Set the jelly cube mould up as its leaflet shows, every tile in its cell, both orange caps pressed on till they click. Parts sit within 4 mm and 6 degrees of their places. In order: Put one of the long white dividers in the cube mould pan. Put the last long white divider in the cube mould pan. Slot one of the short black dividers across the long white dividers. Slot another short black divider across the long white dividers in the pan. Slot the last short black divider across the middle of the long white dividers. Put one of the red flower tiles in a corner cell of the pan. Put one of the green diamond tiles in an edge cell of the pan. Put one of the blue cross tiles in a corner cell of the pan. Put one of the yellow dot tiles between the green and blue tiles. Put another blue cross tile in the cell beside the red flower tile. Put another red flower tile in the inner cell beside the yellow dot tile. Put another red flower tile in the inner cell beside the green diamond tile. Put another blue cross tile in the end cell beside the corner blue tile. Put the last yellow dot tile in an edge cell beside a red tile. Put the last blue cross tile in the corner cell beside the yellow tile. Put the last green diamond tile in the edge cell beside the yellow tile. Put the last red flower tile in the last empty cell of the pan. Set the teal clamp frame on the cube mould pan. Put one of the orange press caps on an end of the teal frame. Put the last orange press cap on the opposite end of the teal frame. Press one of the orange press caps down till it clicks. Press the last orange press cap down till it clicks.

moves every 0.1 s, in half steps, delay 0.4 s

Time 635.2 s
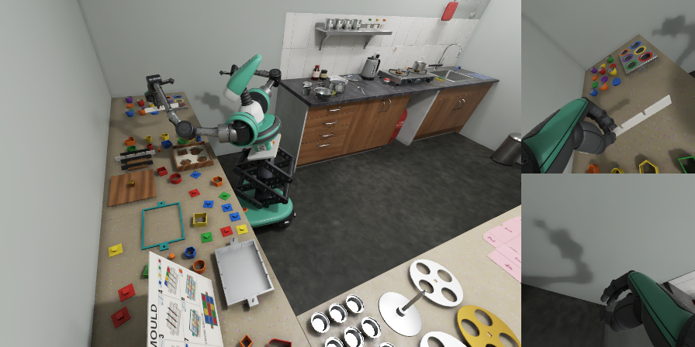C539 R450686763502600505492495600011t515534624i524560625m506560625r490541566l479539560e533639710 L346663605500600500562500421000t515460624i524448626m507447625r490458556l478458551e406664535

R541512569502536500500
R541512569502536500500
R541510569504536498500
R539510569504536498500
R539510571504536500500
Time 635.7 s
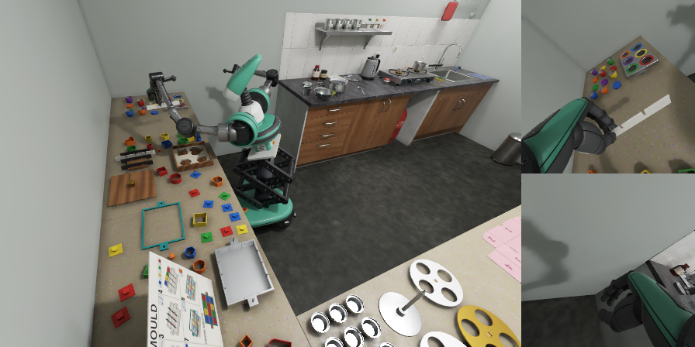C539 R461689782503600505526494596011t515534624i524560625m506560625r490540566l478539560e529641713 L346661609500600500563500422000t516460624i524448626m507447625r490457556l478458551e406662540

R537510568504534500500
R533508562504532500500
R525506545502524500500
R517506528500516500500
R509502513
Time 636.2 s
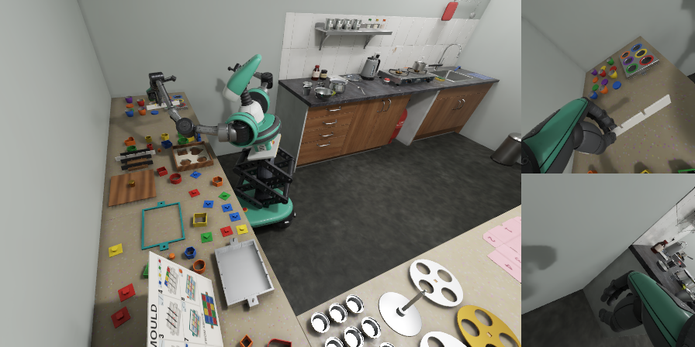C539 R472693802504600505558493582011t515534624i524560625m506560625r490540566l478539559e519649719 L346661609499600500563500422000t516460624i524448626m507447625r490457556l478458551e406662540

R502500502502502498500
hold
hold
hold
hold
